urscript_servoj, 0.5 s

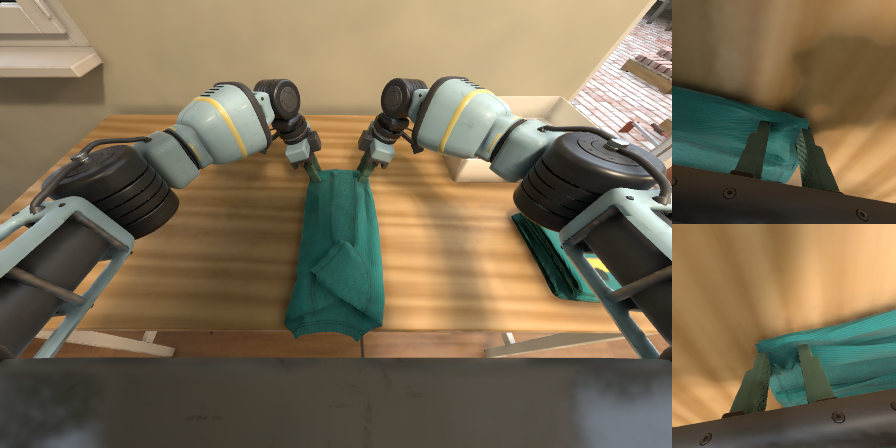R joints 114 12 -89 49 100 -74 -56, 668 -70 819, 1 32 -95, -100 0 -1, 30. L joints 111 9 -79 47 91 -78 -55, 668 54 818, 1 -31 -95, 100 0 1, 29. Torso joints 349. Base. Head 0 55. Camera 204 0 1239, 57 0 -82, 0 -100 0
servoj([1.9965, 0.2156, -1.5503, 0.8482, 1.7512, -1.2989, -0.9823]) # right
rq_move(186) # right
servoj([1.9296, 0.1626, -1.3808, 0.8125, 1.5821, -1.3684, -0.9643]) # left
rq_move(187) # left
set_torso([0.349])
set_base([0.000, 0.000, 0.0000])
set_head([0.0004, 0.9597])

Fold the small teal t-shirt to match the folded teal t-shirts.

servoj([1.9912, 0.2016, -1.5523, 0.8231, 1.7495, -1.3031, -0.9923]) # right
rq_move(227) # right
servoj([1.9233, 0.1561, -1.3803, 0.7967, 1.5842, -1.3667, -0.9747]) # left
rq_move(228) # left
set_head([0.0004, 0.9584])
